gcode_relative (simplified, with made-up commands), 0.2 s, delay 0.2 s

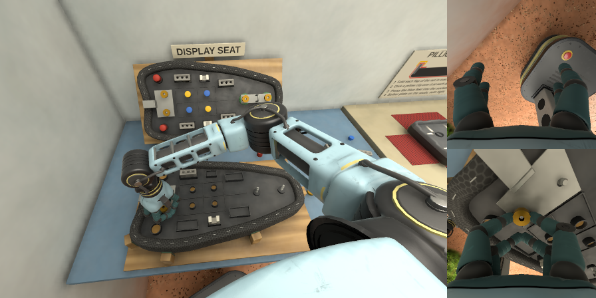R 398 15 888, -8 -4 -100, 42 -91 0, 20, tips 18 -18 130, 19 18 130, -19 5 126, -19 -5 126. L 64 319 485, 0 0 -100, 48 -88 0, 112, tips 19 66 131, 19 -66 131, -19 -66 131, -19 66 131. Base. Head -29 50. Camera 120 -36 1452, 56 -31 -77, -48 -88 0

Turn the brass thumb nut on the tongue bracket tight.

T1 G91 G1 X1.9 Y5.0 Z0.1 A-0.1 B0.0 C-18.7 S5.1
T1 M100 (thumb) -0.6 -2.7 1.6
T1 M100 (index) 0.0 4.2 2.6
T1 M100 (middle) 0.0 3.9 2.0
T1 M100 (ring) 0.0 -3.9 2.0
